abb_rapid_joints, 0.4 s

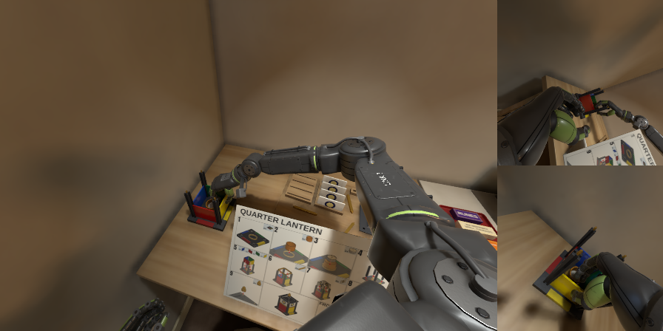R joints 77 44 -103 85 95 -28 -19, 543 -151 100, 4 5 -100, 60 79 7, 21, tips 15 29 124, 23 65 125, 7 65 125, -10 41 62, -21 39 58. L joints -49 11 -4 125 118 -21 -12, 272 99 151, 42 -90 8, -88 -39 26, 26, tips 15 -27 124, 21 -67 125, 4 -67 126, -12 -68 122, -27 -70 109. Torso joints 464. Base. Camera 96 -39 680, 67 -34 -66, -45 -89 0
T_ROB_R: MoveAbsJ [76.8,43.8,-102.7,84.7,94.9,-27.7,-18.6], vmax, fine, tool0;
T_ROB_R: g_MoveTo 21.0;
T_ROB_R: Set_thumb [15.4,28.7,124.3];
T_ROB_R: Set_index [23.4,64.7,125.3];
T_ROB_R: Set_middle [6.6,64.8,124.9];
T_ROB_R: Set_ring [-9.8,40.6,61.7];
T_ROB_R: Set_little [-21.3,38.7,57.5];
T_ROB_L: MoveAbsJ [-48.5,10.9,-3.9,124.8,118.1,-21.5,-12.1], vmax, fine, tool0;
T_ROB_L: g_MoveTo 25.6;
T_ROB_L: Set_thumb [15.0,-26.6,124.4];
T_ROB_L: Set_index [20.9,-67.3,125.0];
T_ROB_L: Set_middle [4.1,-67.0,125.7];
T_ROB_L: Set_ring [-12.4,-68.1,121.7];
T_ROB_L: Set_little [-27.4,-69.8,109.0];
Set_torso [464.1];
Set_base [0.0,0.0,0.0];

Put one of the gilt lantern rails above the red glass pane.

T_ROB_R: MoveAbsJ [85.8,47.0,-102.9,91.0,96.1,-33.9,-13.8], vmax, fine, tool0;
T_ROB_R: g_MoveTo 20.9;
T_ROB_R: Set_thumb [15.4,28.9,124.3];
T_ROB_R: Set_index [23.5,64.6,125.3];
T_ROB_R: Set_middle [6.6,64.9,124.8];
T_ROB_R: Set_ring [-9.8,40.6,64.7];
T_ROB_R: Set_little [-21.2,38.7,59.4];
T_ROB_L: MoveAbsJ [-48.6,11.2,-4.0,125.1,118.0,-21.1,-11.9], vmax, fine, tool0;
T_ROB_L: g_MoveTo 25.5;
T_ROB_L: Set_thumb [15.2,-26.5,124.4];
T_ROB_L: Set_index [20.9,-67.2,125.5];
T_ROB_L: Set_ring [-12.5,-67.4,121.7];
T_ROB_L: Set_little [-27.4,-69.7,108.9];
Set_torso [462.6];
